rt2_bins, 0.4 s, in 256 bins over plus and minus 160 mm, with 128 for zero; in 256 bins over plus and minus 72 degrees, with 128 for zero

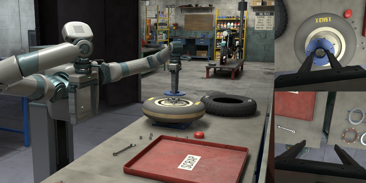R 392 -447 1011, 0 0 -100, 0 -100 0, 128. L 477 420 960, 0 0 -100, 6 -100 0, 56. Base. Camera 1063 -1474 1354, -40 90 -20, 91 40 0

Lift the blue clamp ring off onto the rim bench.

0 128 129 128 128 128 128 0 118 204 124 128 128 133 165 128 128 128
